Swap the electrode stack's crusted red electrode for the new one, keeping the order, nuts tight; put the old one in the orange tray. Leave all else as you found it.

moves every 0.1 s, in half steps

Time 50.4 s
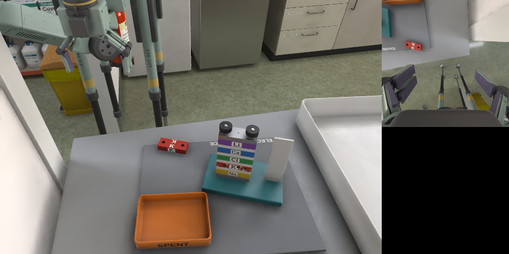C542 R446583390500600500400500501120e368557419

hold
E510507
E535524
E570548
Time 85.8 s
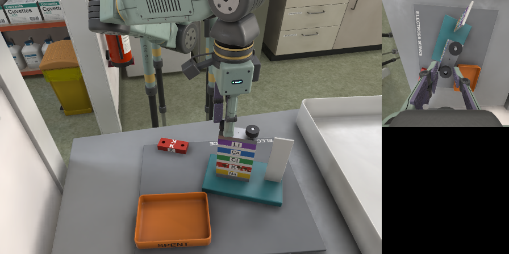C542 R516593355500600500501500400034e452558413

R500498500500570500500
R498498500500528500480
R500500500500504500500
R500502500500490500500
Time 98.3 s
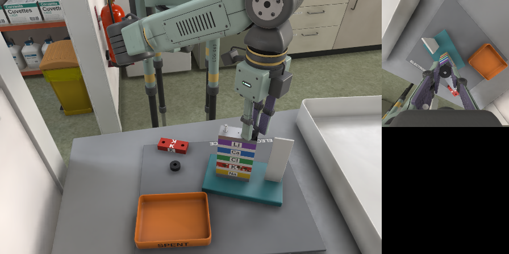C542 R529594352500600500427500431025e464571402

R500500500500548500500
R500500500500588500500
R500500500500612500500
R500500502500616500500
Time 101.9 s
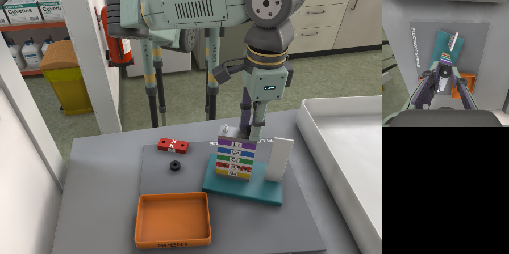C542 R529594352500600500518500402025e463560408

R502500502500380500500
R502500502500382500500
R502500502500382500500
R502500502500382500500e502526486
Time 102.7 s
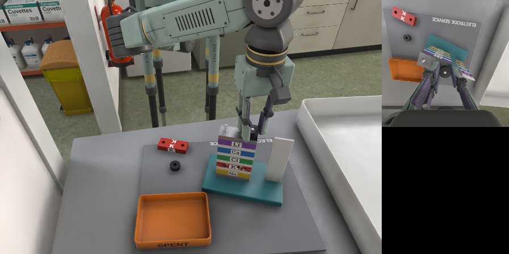C542 R529594352500600500598500518025e464569403

R500500502500380500500e502496500
R500500502500382500500
R500500502500382500500
R500500502500380500500e500496502
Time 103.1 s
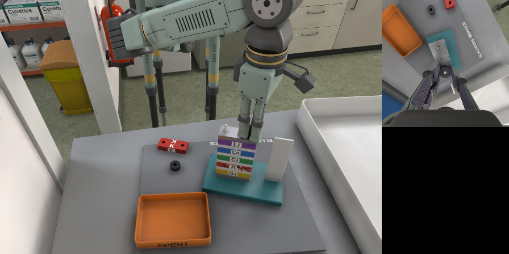C542 R529594352500600500543500590025e464569403

R500500502500382500500
R500500502500380500500
R500500502500382500500e500498500
R500500502498380500500e498488504
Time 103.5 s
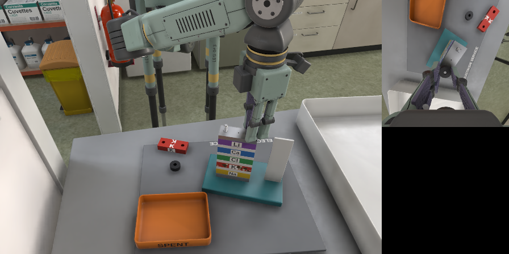C542 R529593352500600500472500596025e464569403

R500500500498382500500
R500500500498382500500
R500500500500380500500e498498502
R500500500500380500500
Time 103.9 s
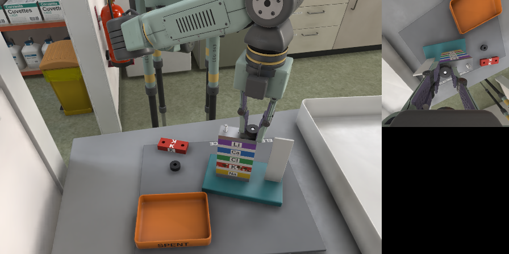C542 R529593352500600500406500533025e464569403

R500500500500384500500
R500500500500384500500
R500500500500380500500
R500500500500388500500
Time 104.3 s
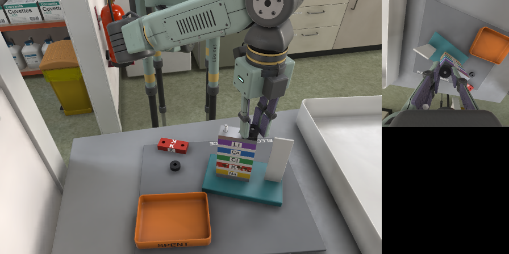C542 R529593352500600500412500452025e464571402

R500500500500428500500
hold
hold
R500500500500500500500
hold
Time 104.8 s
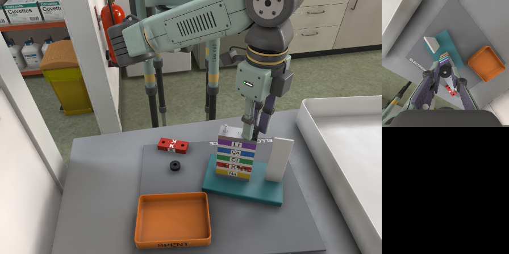C542 R529593352500600500431500427025e465572402

R500500500500500500510
R500500500500500500509
R500500500500510500500
R500500500500548500500
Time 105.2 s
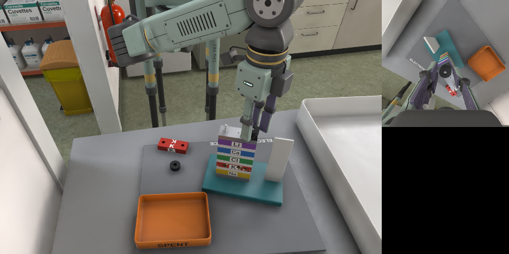C542 R529593352500600500431500427034e465572402

R500500502500590500500
R500500502500612500500
R500500500500616500500
R500500500500618500500
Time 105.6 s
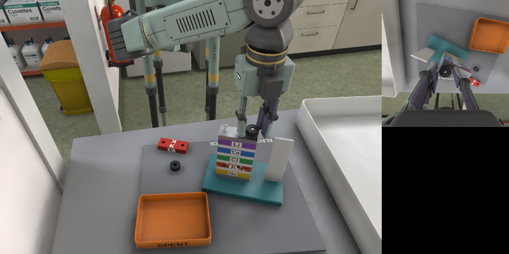C542 R529593352500600500402500481034e464569403

R500500500500620500500
R500500500500618500500
R500500500500618500500
R500500500500618500500
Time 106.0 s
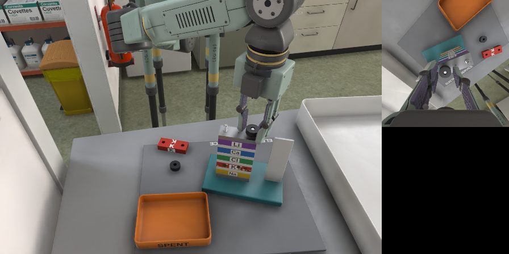C542 R529594352500600500427499569034e464566405

R500500500498616500500
R500500500500618500500e498472516
R502498500500620498500
R500498500500618500500
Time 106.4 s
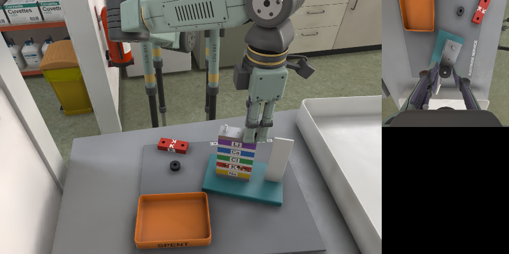C542 R529593352500600500503500600034e463561408

R500500500500616500500
R500500500500618500500e500498502
R500500500500616500500
R500502500500618500500e499508496
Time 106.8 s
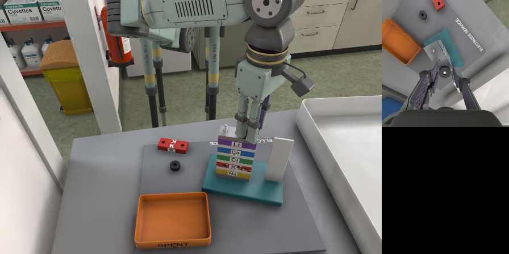C542 R529594352500600500575500566034e464559409

R500500500500620500500
R500500500500618500500e500504498
R500498498500618500500e500502500
R500500500500618500500e500502500
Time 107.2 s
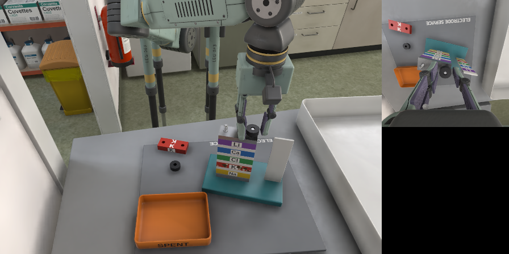C542 R529593352500600500600500498034e463559409

R500500500500618500500e500502498
R500500500500618500500
R500500498500618500500e500500500
R500500500500618500500e500502498
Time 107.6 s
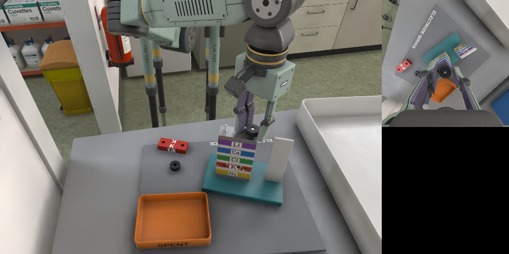C542 R529593352500600500558500419034e464558409

R500500500500620500500
R500500500500618500500
R500500502500608500500
R500500500500572500500
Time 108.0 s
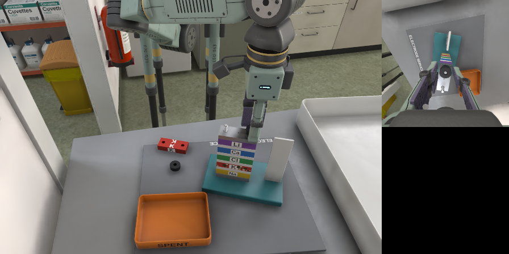C542 R529593352500600500489500401034e464556411

R498500500500530500480
hold
R500500500500490500500
R502500500500450500500
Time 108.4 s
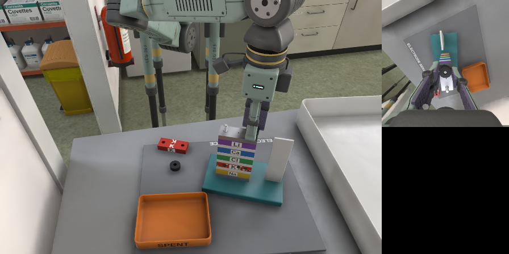C542 R529594352500600500467500406026e464555411

R502500500500408500500
R502500500500386500500
R502500500500382500500
R502500500500384500500
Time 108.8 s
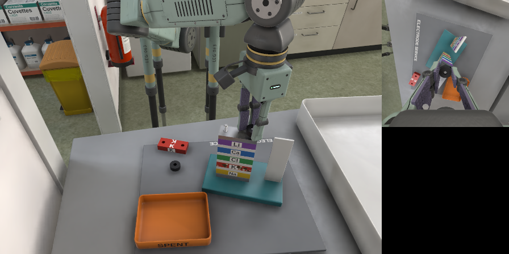C542 R529593352500600500539500408025e463559409

R502500502500382500500
R502500502500380500500
R502500502500382500500
R502500502500382500500
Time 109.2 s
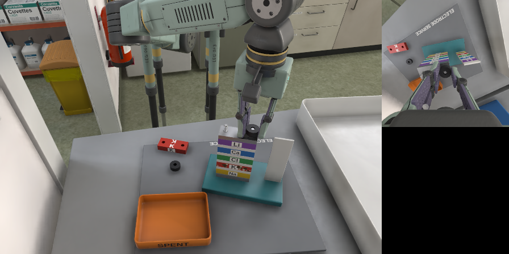C542 R529593352500600500590500457025e463563406

R502500502500380500500e504526484
R502500502500380500500
R502500502500382500500
R500500502500384500500
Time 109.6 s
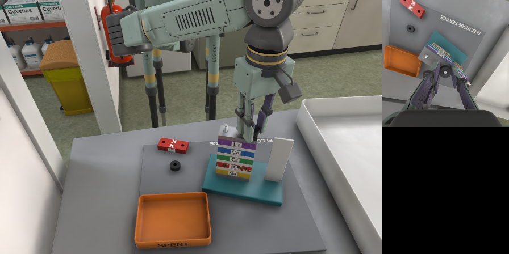C542 R529593352500600500592500539025e464568404

R500500502500382500500e500500500
R500500502500382500500
R500500502500382500500
R500500502500380502500e500506498
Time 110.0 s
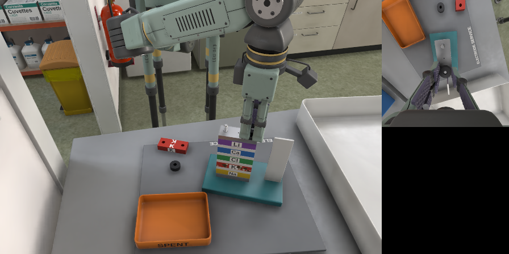C542 R529593352501600500534500594025e464569403

R500500502500380500500e500490504
R500500502498380500500
R500500502498382500500
R500500500500382500500e498496504
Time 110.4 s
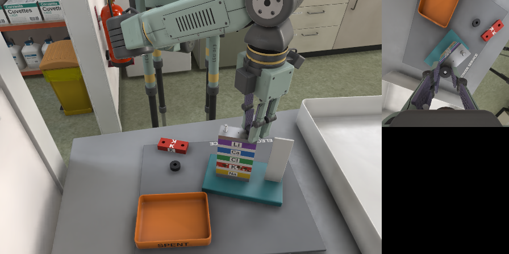C542 R529593352500600500443500582025e464569403

R500500500500382500500
R500500500500384500500
R500500500500384500500e500506498
R500500500500384500500e500492504
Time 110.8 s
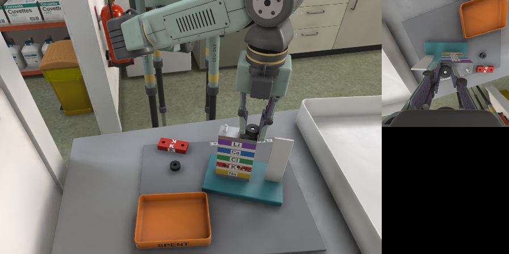C542 R529593352500600500401500513025e464569403

R500500500500382500500
R500500500500384500500
R500500500500390500500
R500500500500428500500
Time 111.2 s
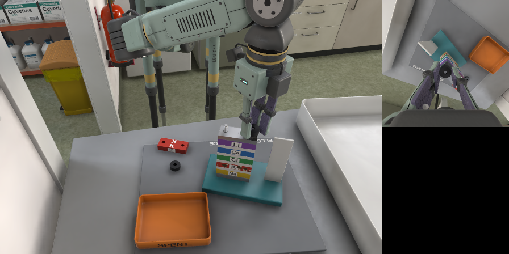C542 R529593352500600500423500436025e464570403

R500500500500472500500
hold
hold
R500500500500502500510
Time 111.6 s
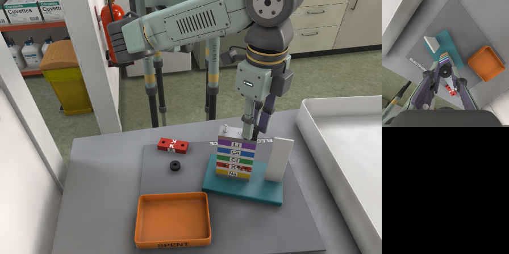C542 R529593352500600500432500427025e465571402

R500500500500510500509
R500500500500548500500
R500500500500590500500
R500500500500614500500
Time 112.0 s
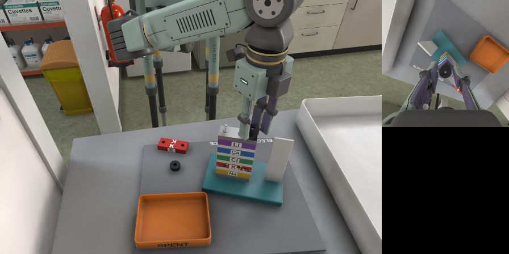C542 R529593352500600500412500453034e464569403

R500498500500616500500
R500498500500616500500
R500500500500618500500
R500500502500620500500
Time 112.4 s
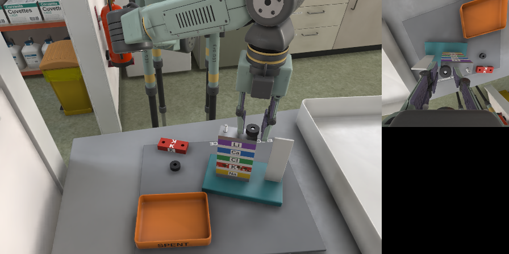C542 R529593352500600500402500522034e464566405

R500500500500618500500
R500500500500618500500e496472516
R500500500500620500500
R500500500500620500500
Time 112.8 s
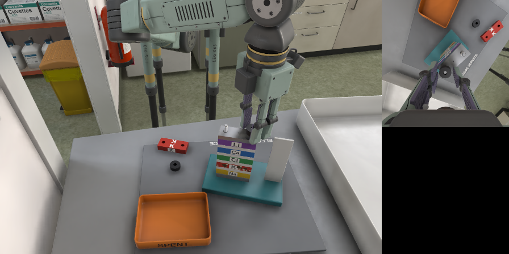C542 R529593352500600500461500592034e463561407

R500500500500620500500
R500500500500618500500e500498502
R500498500498618500500
R502500500500618500500e500502500
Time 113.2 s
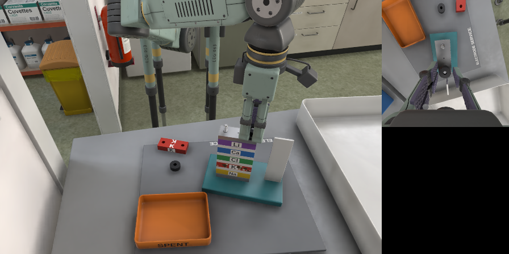C542 R529593352500600500542500591034e464559409

R500500500500618500500e500500500
R500500500500618500500e500500500
R500500500500620500500e500502498
R502500500500616500500
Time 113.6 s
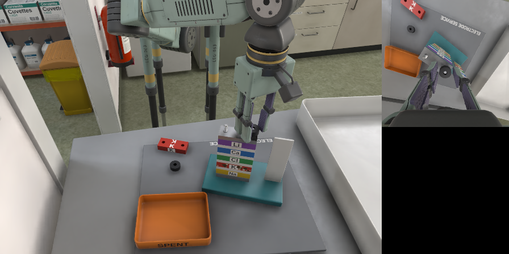C542 R529593352500600500592500539034e464559409

R500500500500618500500e500506496
R500500500500616500500
R500500500500618500500e498504498
R500500498500620500500e500502498
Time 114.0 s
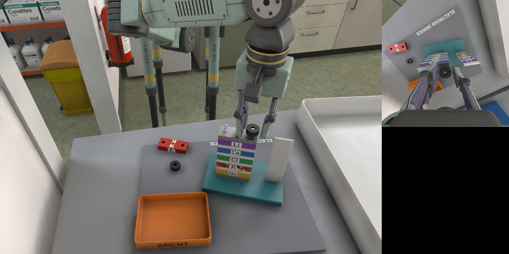C542 R529593352500600500586500449034e464559409

R500500500500620500500
R498502500500616500500e500500500
R498498500500616500500
R500500500500618500500e501492504
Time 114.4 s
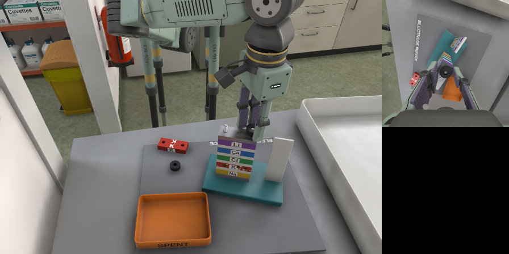C542 R529593352500600500520500402034e464558409

R500498500500612500500
R500500500500574500500
R498500500500528500480
R500500500
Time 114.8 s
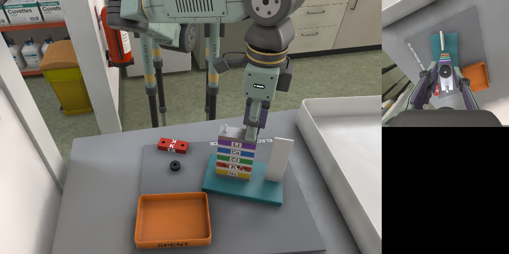C542 R529593352500600500467500406033e464556410

R500500500500490500500
R500500500500452500500
R502500500500410500500
R502500500500386500500
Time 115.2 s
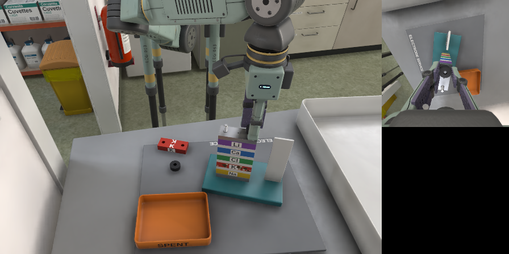C542 R529593352500600500489500401026e464558409

R502500500500384500500
R502500500500384500500
R502500502500380500500
R502500502500382500500
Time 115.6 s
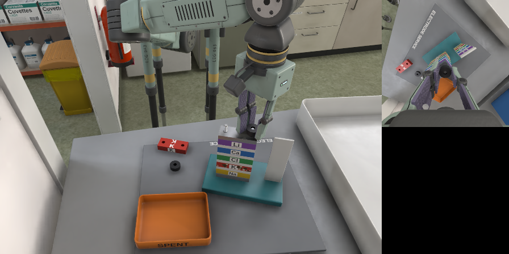C542 R529593352500600500572500431025e463562407

R502500502500380500500
R502500502500382500500
R500500502500382500500
R500500502500382500500
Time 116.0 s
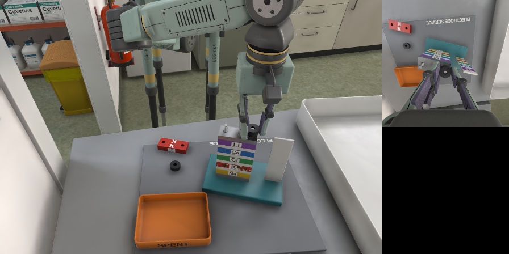C542 R529593352500600500600500498025e464566405

R500500502500382500500
R500500502500382500500
R500500502500380500500e500502498
R500500502500382500500
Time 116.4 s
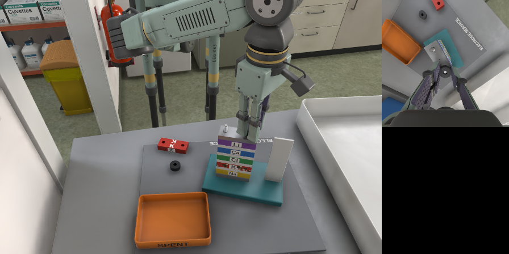C542 R529593352500600500569500573025e464568403

R500500502500380500500
R500500502500380500500e500496502
R500500502500382500500
R500500502500382500500
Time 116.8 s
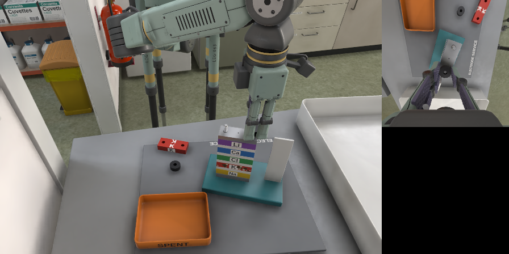C542 R529593352500600500492500600025e464568403

R500500500500382500500e500506498
R500500500500382500500e497490506
R500500500498380500500
R500500500498382500500
